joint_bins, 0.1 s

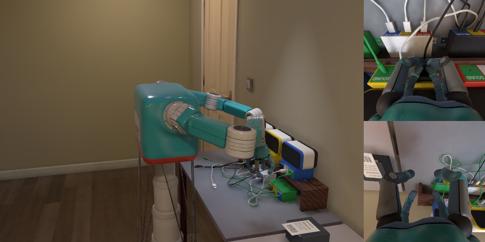R joints 43 84 -45 135 78 -81 11, 348 -331 215, 16 2 -99, 62 78 12, 55, tips 0 -34 123, 34 0 123, 0 34 123, -34 0 123. L joints 72 24 -72 75 66 -81 19, 532 72 132, 18 1 -98, -69 71 -12, 7, tips 0 8 120, 8 0 121, 0 -12 122, -12 0 123. Torso joints 509. Base. Camera -276 -1568 816, 22 94 -27, 97 -23 -1

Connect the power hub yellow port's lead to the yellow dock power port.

128 128 128 127 128 128 128 112 128 128 128 128 128 128 128 128 128 128 128 128 128 128 128 129 128 128 128 96 128 133 128 134 128 128 128 123 129 123 128 128 128 128 128 128
